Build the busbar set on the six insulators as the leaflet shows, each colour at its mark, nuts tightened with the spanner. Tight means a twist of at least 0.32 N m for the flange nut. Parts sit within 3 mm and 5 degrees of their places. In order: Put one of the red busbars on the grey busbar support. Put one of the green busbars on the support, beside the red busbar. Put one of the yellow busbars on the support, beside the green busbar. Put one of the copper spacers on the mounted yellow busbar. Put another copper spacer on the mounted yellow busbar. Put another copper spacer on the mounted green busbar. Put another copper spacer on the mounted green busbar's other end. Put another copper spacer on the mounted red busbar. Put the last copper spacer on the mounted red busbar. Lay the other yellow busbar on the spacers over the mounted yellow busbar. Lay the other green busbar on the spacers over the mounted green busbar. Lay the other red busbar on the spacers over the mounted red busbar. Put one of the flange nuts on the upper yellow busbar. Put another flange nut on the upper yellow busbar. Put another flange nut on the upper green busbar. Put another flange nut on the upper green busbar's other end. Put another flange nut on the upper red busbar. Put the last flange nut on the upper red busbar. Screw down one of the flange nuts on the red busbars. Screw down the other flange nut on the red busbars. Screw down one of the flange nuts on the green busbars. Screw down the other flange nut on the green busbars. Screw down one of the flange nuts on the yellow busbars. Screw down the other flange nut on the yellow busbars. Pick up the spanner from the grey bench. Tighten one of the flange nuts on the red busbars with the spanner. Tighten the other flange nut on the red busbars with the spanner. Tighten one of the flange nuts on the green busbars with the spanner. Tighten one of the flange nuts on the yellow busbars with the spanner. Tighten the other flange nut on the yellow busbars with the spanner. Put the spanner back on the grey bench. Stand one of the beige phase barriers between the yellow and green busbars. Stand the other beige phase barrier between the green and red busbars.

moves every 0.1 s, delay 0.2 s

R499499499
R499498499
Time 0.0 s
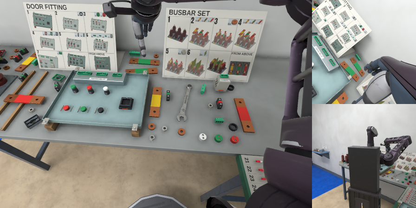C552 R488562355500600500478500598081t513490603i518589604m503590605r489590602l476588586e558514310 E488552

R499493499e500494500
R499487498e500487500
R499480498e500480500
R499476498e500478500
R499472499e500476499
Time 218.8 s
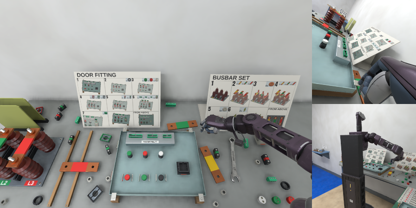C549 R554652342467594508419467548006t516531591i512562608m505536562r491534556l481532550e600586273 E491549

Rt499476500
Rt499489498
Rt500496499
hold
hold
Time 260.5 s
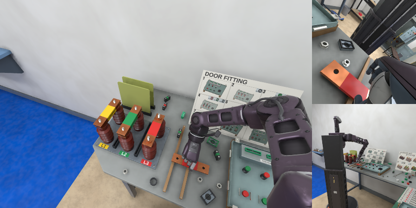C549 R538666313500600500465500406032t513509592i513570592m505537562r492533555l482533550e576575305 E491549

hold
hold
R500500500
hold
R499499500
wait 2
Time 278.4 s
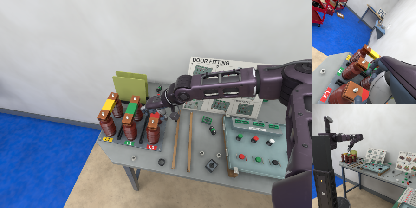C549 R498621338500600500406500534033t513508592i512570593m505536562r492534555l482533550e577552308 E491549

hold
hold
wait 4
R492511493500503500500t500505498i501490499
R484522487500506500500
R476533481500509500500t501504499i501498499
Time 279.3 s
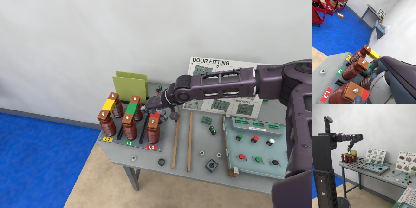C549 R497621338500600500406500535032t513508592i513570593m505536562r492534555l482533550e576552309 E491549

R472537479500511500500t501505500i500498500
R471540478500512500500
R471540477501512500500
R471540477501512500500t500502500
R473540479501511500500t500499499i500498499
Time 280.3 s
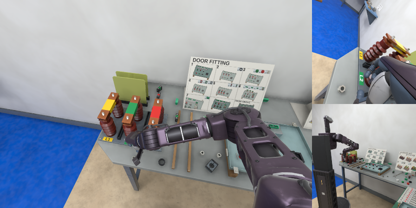C549 R475657321500600499422501562018t513518590i514560591m505537562r492534555l482533550e556591306 E491549

R498525498e494514492
R499515499
R499506499i500499500
hold
hold
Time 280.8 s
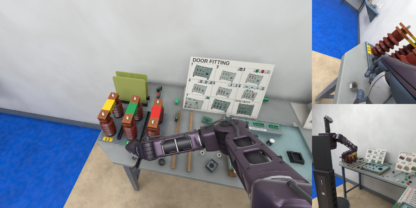C549 R474669320500600500422500563019t513518591i514561592m505537563r492534556l483533550e554596303 E491549

hold
R498507499
R497514499
R497517499
R498514499
R499512498
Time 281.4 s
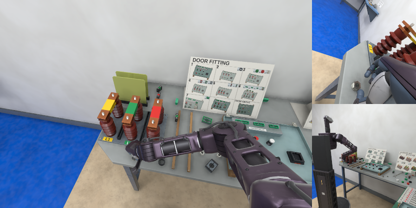C549 R474673320500600500422500563018t513518591i514560592m505537563r492534556l483533550e552599301 E491549

R499511499
hold
hold
R500500500
hold
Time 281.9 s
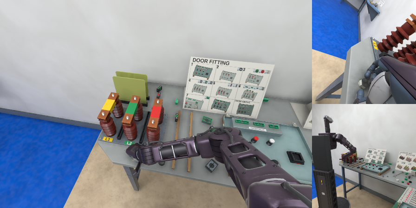C549 R474678320500600500422500563018t513518591i514560592m505537563r492534556l483533550e550601300 E491549

hold
R499500499
Rt501505500i501495500
hold
Ri501495500
Rt500502500i500495500
Rt500502500i500495500
Rt500502500i500495500
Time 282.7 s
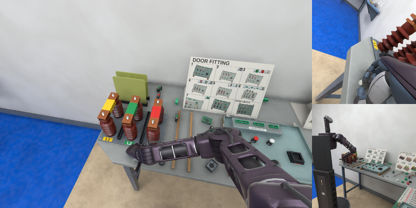C549 R474678319500600500422500563010t514523591i515554592m505537563r492534556l483533550e550601300 E491549

Rt500503500i500495500
Rt500500499i500498499m500500499r500500499
Rt500503498i501496497m500500498r500500498l500500499
Rt501506497i502494496m500500497r500500497l500500498
Ri501494496m500500497
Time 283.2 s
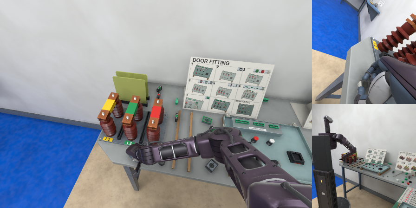C549 R474678320500600500422500563008t514523591i515551592m505537562r492534555l483533550e550601300 E491549

Rt500507497i501492496m500500497r500500498l500500498
R499499499m500500497r500500498l500500498
R499496500r500500498
R499492500m500500497r500500498l501500498
R499490500
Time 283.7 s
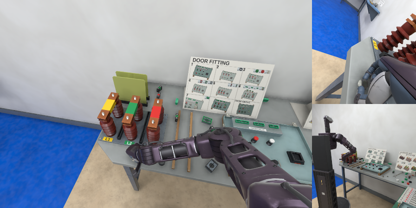C549 R474677320500600500422500563008t515524591i515552592m505537557r492534551l482533547e551601300 E491549

R499488499m500500498r500500498l500500498
R500481499m500500498r500500498
R499473499e508485510
R499460499e509478513
R499451499500500500500m500501499r500501499l500501499e510473515
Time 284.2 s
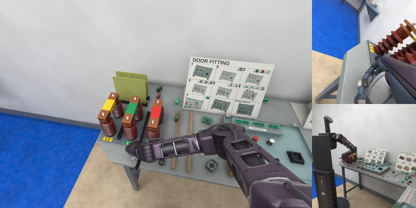C549 R474669320500600500422500563008t515524591i515552592m505537554r492533549l482533544e553597302 E491549

R499446501e510470515
R499447503500499500500e508469515
R498451510500497500500e505467515
R497457519500495500500r499501499l500501499
R495466530499493500500
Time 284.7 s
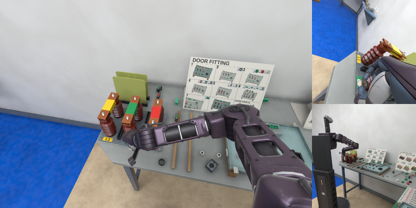C549 R473644321500600500422499562008t515524591i515552592m505538553r492534548l482534543e557582310 E491549

R494471540499491499500
R494475547500489499500
R494476548500488500500
R494476548500489501500
R494476547500489500500
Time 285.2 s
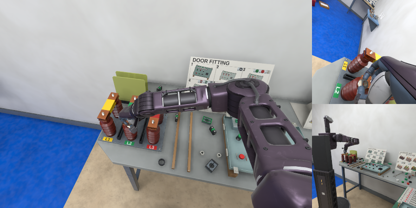C549 R471629341500600499413501548008t515524591i515552592m505538553r491535547l482535543e554566316 E491549

R494479540501490500500
R495485529500492500500
R497492515
hold
R500499499501500500500
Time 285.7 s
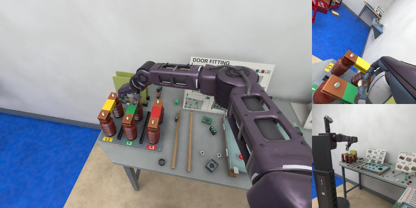C549 R469621359500600499407500536008t515524591i515552592m505538553r491535547l482535543e546562317 E491549

hold
hold
B501500505
B503502519
B506504538
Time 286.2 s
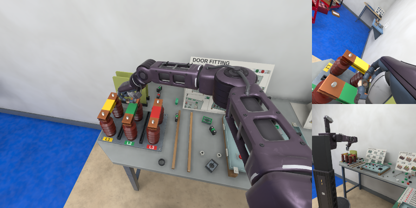C549 R469621359500600500407500536008t515524591i515552592m505538553r491535547l482535543e546562318 E491549

B508505550
B509505553
B507504544
B504502527
R501498497
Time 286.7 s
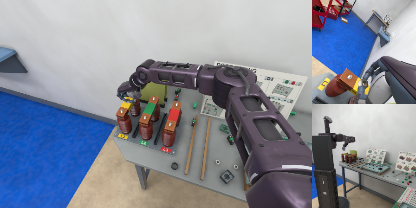C549 R469621359500600500407500536008t515524591i515552592m505538553r491535547l482535543e546562317 E491549

hold
hold
hold
hold
hold
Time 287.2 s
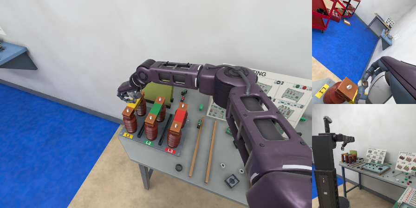C549 R469621359500600500407500536008t515524591i515552592m505538553r491535547l482535543e546562318 E491549

hold
hold
R497510499
R494520500
R492526500
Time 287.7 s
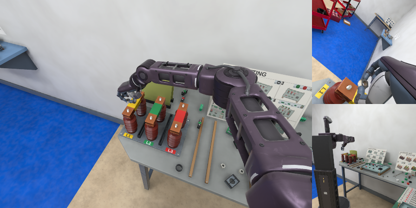C549 R469622359500600500407500536008t515524591i515552592m505538553r491535547l482535543e545563317 E491549

R493524499
R495520499
R498515498
R499508499
hold
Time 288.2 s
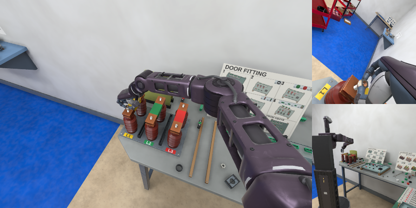C549 R467633360500600500407500536008t515524591i515552592m505538553r491535547l482535543e541570316 E491549

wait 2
R499502498
R499504499
R499506499
R499506499
hold
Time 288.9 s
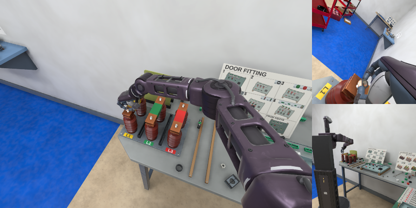C549 R467635360500600500407500536008t515524591i515551592m505538553r491535547l482535543e540572316 E491549

hold
hold
R499501499500514499500
R500501499500528499500
R500501499500538500500
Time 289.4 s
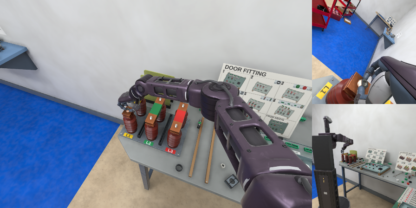C549 R467636360500600500407500537008t515524591i515551592m505538553r491535547l482535543e540571316 E491549

R501501500500541500500
R501501500500545500500
R501501500501550500500
R502500500501551500500
R502500500501546500500e473508496
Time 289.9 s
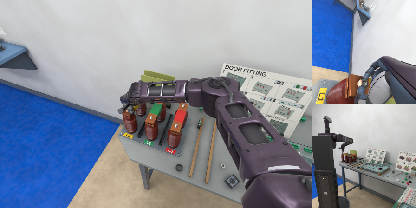C549 R467636360500600499450501587008t514524591i515551592m505538553r491535547l482535543e538571316 E491549

R502500500500534500500
R501500500500517500500t499507497r500501500
hold
hold
Rt499506498i501493497
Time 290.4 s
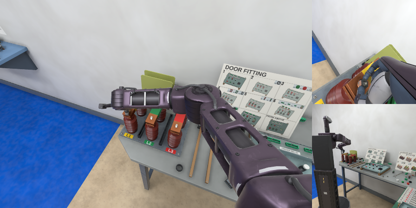C549 R468636360499600500505500600008t514524591i515551592m505538553r491535547l482535543e530574315 E491549

Rt500502499i501497499
Rt500499500i500501500
Rt500497501i500503500
Rt499495500i499506500
R500500499t499493499i499508499m500499504r500500502l500499501
Rt499496499m500498506r500499503l501498505
Rt500500499m500499506r500497504l500499503
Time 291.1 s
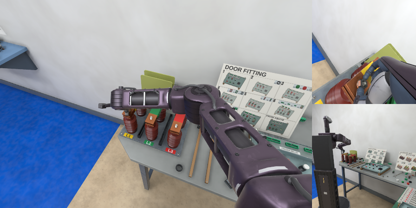C549 R468636360500600500505500600014t514520591i515555592m505538553r491536547l482535543e529574315 E491549

R499498498i500501500m500500505r500499505l501498503
R499492498l500499504
R499483499t500501500m500500502r500501503
R499474499r500500502e502479506
R499469499m500500501e500468508
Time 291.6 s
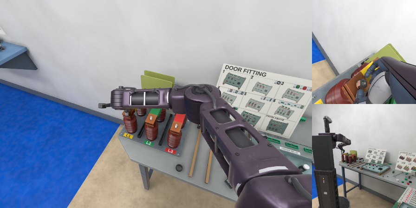C549 R468635360500600499505501600017t514518590i514560591m505536561r491534553l482532549e530573315 E491549

R499470499e499466507
R500474499500500499500e500471504
R500484499e498482502
hold
hold
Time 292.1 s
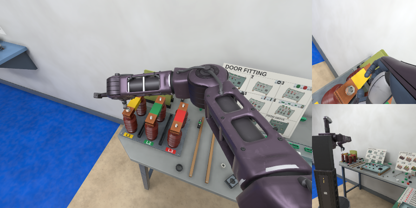C549 R468621360500600500505500600017t514519590i514560591m505536562r492534555l482532550e530558318 E491549

hold
R514501492501501500500t500499500i499501500e512492502
R529504485501502500500e528486502
R544507479500502500500i500501500e537480502
R550508476499503500500
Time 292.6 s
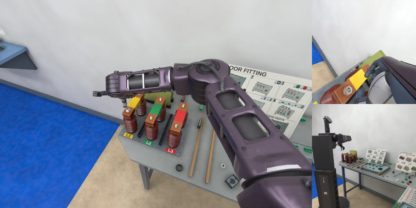C549 R474622357500600501506499600018t514518590i514561591m505536562r492534555l482532550e535556318 E491549

R553509475499503500500
R553508475500503500500
R553510474500503500500
R551509474500503500500
R552509475499503499500
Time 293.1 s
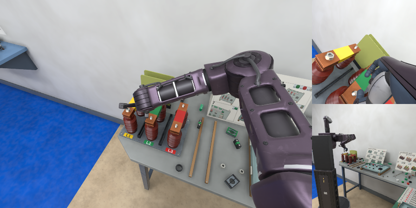C549 R496626347500600501510500599018t514518590i514561591m505536562r492534555l482532550e558554316 E491549

R551509475499503499500
R552509475500503499500e538487483
R552509474500503500500
R551508475500503500500
R552509475499504500500
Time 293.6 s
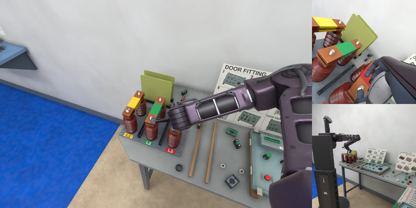C549 R522631335500600501515499599018t514518590i514561591m505536562r492534555l482532550e579552307 E491549

R552509475500503499500e547511456
R552509475500503499500e549516445
R551509475500503500500e544517438
R552509476500503500500e539511434
R550511476500503500500e530504438
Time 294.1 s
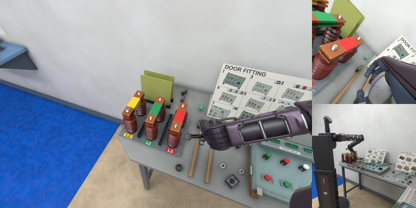C549 R551635322500600500521500598018t514518590i514561591m505536562r492534555l482532550e603558283 E491549

R546513478500503499500
R538517482
R527521488500502500500
R517524493
R511526495
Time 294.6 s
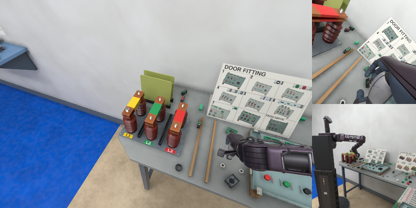C549 R571642313500600500525500597018t514518590i514561591m505536562r492534555l482532550e613558262 E491549

R505529497
R502532498
R500534500e491520517
R500534500
R499533499
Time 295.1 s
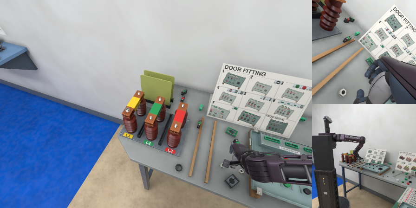C549 R576658311500600500526500597018t514518590i514561591m505536562r492534555l482532550e610564268 E491549

R498528500
R498517500
hold
R499500500
hold
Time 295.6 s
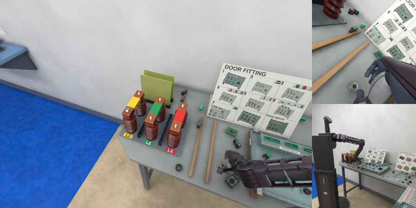C549 R576669311500600500526500597018t514518590i514561591m505536562r492534555l482532550e607571273 E491549

hold
hold
hold
R500499501
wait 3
R498510500500501500500
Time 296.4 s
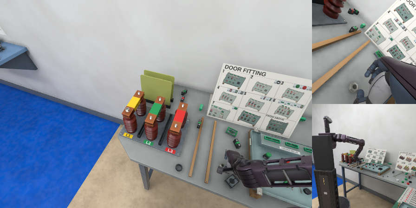C549 R576669311500600500526500597018t514518590i514561591m505536562r492534555l482532550e607571273 E491549

R497520500500503500500
R498523499
R499517500
R499510500
hold
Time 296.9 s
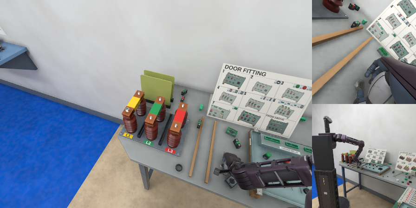C549 R576677311499600500529500596018t514518590i514561591m505536562r492534555l482532550e603576275 E491549

hold
hold
Rt501505500i501495500
hold
Ri500495500
Ri500495500
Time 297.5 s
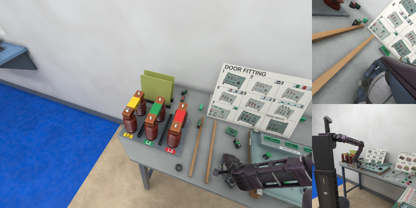C549 R576678311499600500529500596013t514521590i515557591m505536562r492534555l482532550e603577276 E491549

Rt500501500i500496500
Rt500502500i501495500
Rt500503500i500495500
Rt500501500i500500501
Rt500502499i500498499
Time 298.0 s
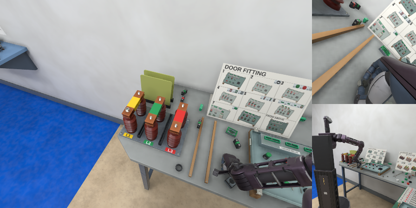C549 R576678311500600500529500596008t514523591i515552592m505536562r492534555l482532550e603577276 E491549

Rt500505498i501495497m500500498r500500498l501501498
Rt501506497i502493496m500500497
Rr500500498
Rt501507497i501492496m500500497r500500498l501500498
Rr500500498
R499498500m500500497r500500498l500500498
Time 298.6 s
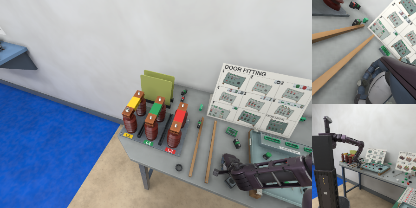C549 R576678311499600500529500596008t515524591i516552592m505536559r492534553l482533548e603577276 E491549

R499494500
R499490500m500500497r500500498l500500498
R499488499
R499482499
R499472499m500501498r500501498l500501499
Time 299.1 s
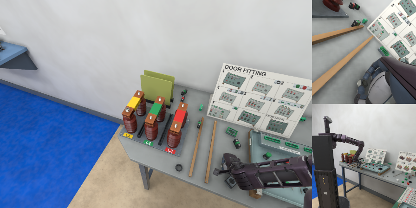C549 R576675311499600500529500596008t515524591i515552592m505536555r492534550l482533545e604575275 E491549

R499460500
R499450500
R497445501500499499500
R493446503500498500500
R486453508500495500500r500501499l500501499
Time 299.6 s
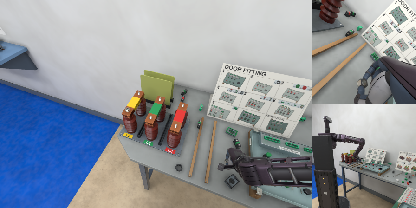C549 R576657311500600500529500596008t515524591i515552592m505537553r492535548l482534544e611563265 E491549

R478463515500491500500
R468473522500488500500
R460481527500485500500e492502526
R453486531500482500500
R452489533500481500500
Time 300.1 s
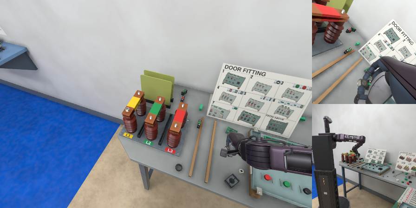C549 R563637319500600500513500599008t515524591i515552592m505537553r492536547l482535543e611559266 E491549

R451490533500481500500
R451490532500481500500
R451489532500481500500e474499540
R451489532500481500500e472495539
R451489532501481500500e469492538
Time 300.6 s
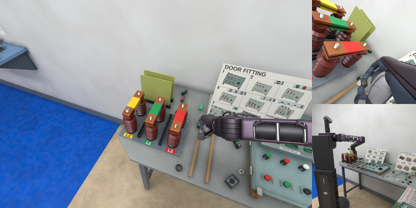C549 R542633334500600500483500598008t515524591i515552592m505537553r492536547l482535543e601561286 E491549

R451490532501482501500e467493535
R451489532500481501500
R451489532500481500500
R451489532501481500500
R451490531500481500500
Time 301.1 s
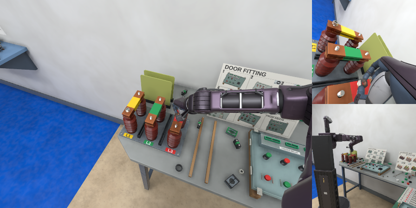C549 R515627352500600500449500586008t515524591i515552592m505537553r492536547l482535543e583557304 E491549

R452490531500481500500
R452489531501482500500
R456490528501483500500
R464491523501486501500
R476494515500490501500
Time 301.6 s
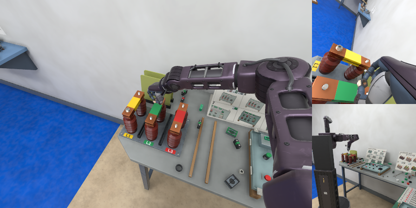C549 R494623366500600500427500568008t515524591i515552592m505537553r492536547l482535543e559554316 E491549

R489497506
hold
hold
hold
hold
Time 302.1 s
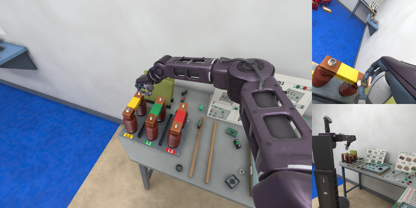C549 R486621372500600500419500559008t515524591i515552592m505537553r492536547l482535543e553557317 E491549

hold
R499499498
hold
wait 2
B504501500
B515504500
